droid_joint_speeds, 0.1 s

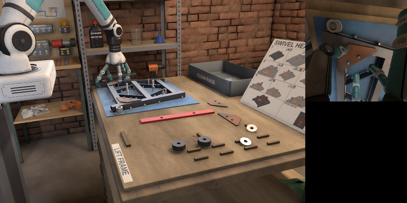R joints -40 32 108 3 39 86, 452 340 62, -1 4 -100, 66 -75 -4, 66, tips 0 -42 147, 112 -37 129, 24 33 147, -24 33 146, -113 -36 129. Torso joints 694. Base. Camera 258 -982 394, 26 91 -33, 96 -29 -4

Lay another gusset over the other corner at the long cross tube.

[0.30, -0.17, 0.12, 0.01, 0.06, -0.31, 0.59, 0.000, 0.000, 0.000, 0.000, 0.000, 0.000, 0.000, 0.000, 0.000, 0.000, 0.000, 0.000, 0.000, 0.000, 0.000, 0.000, 0.000, 0.000, 0.00]
